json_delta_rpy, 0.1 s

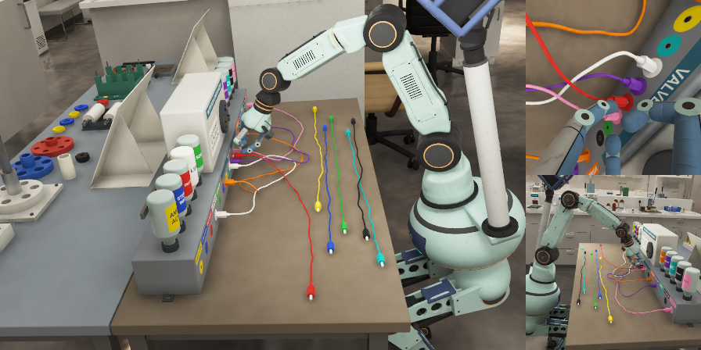R 540 -192 65, 46 -9 -88, 87 -15 47, 11, tips 0 -2 148, 16 10 108, -17 9 108. Base. Camera 560 1313 767, -4 -88 -47, -99 9 -9

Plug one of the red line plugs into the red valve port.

{"arm": {"position": {"x": 2.0, "y": 0.8, "z": 0.4}}}
